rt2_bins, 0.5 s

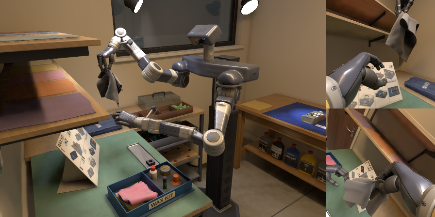R 558 -249 1332, 20 9 -98, 90 39 21, 0, tips 16 36 125, 25 50 126, 3 47 125, -10 43 56, -22 42 51. L 554 -128 1085, 17 -88 -45, -72 21 -67, 34, tips 15 -22 124, 23 -71 125, 6 -71 126, -10 -40 66, -22 -39 60. Base. Camera 955 988 1576, -49 -80 -35, -85 53 -3

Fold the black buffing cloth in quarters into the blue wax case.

0 128 128 128 128 128 128 255 128 128 128 128 128 128 128 128 128 128 128 128 128 128 128 123 125 128 63 211 104 165 128 128 128 128 128 128 128 128 128 128 128 128 128 128 128 128 128 128
